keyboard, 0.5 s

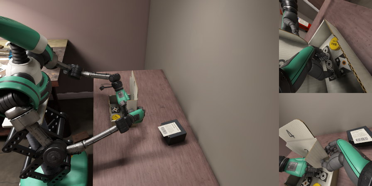R 17 801 840, -21 48 85, 97 -1 24, 25, tips 15 31 122, 21 70 124, 4 73 125, -13 74 121, -28 76 109. L -46 914 957, 29 96 7, -28 2 96, 41, tips 15 -19 124, 21 -74 126, 4 -75 125, -13 -76 122, -28 -78 110. Base. Camera 1805, 4 63 78, 100 -6 0

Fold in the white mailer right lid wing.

R> d2 w14 e2 x25 thumb 1 7 -1 index 0 -10 -2 middle 0 -8 -1 ring 0 -8 0 little 0 -9 0 L> z9 index 1 -1 0
